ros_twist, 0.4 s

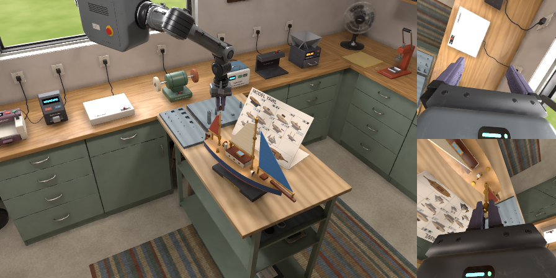R 81 -561 353, 0 0 -100, -71 70 0, 14. L 266 428 459, -34 5 -94, 21 98 -3, 94. Base. Camera -1086 -1342 1237, 64 47 -61, 59 -81 0

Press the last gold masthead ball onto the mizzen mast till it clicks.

right_twist: {linear: {x: -0.001, y: 0.000, z: -0.038}, angular: {x: 0.00, y: 0.00, z: 0.00}}
right_gripper: {position: 0.000}
left_twist: {linear: {x: 0.000, y: 0.000, z: 0.000}, angular: {x: 0.00, y: 0.00, z: 0.00}}
left_gripper: {position: 0.094}
cmd_vel: {linear: {x: 0.000, y: 0.000}, angular: {z: 0.000}}
